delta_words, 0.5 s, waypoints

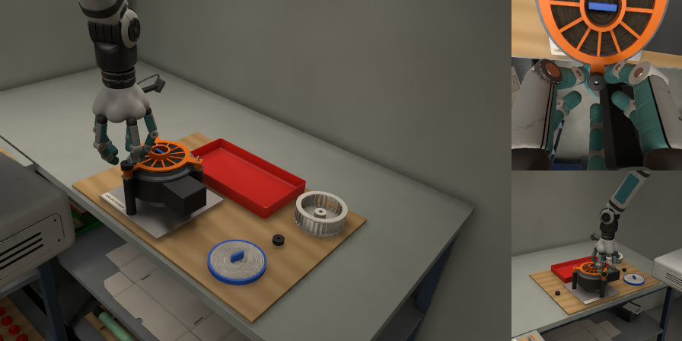R -228 478 792, 0 100 0, -1 0 -100, 40, tips 0 -28 147, 26 -8 147, 16 22 147, -17 23 147, -27 -9 147. Base. Camera 652, 4 53 84, 100 -7 0

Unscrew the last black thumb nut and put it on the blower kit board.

R down 23 cw 1 close 1t500500500i500500500m499500500r500501500l500500500
